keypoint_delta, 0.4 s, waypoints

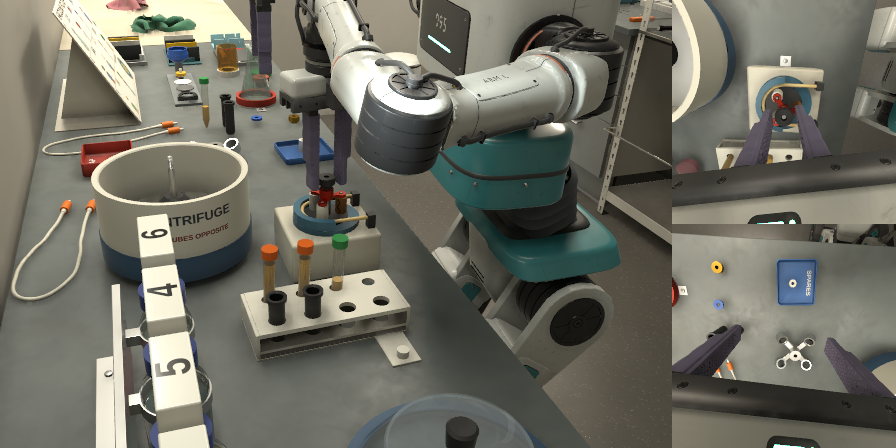R -143 357 1331, 0 100 0, 20 0 -98, 128. L -7 424 912, 0 100 0, 88 0 47, 35. Base. Camera 563, 1 48 88, 100 -2 0

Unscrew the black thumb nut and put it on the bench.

R500500500 L500500500487500492514500507 B500500500
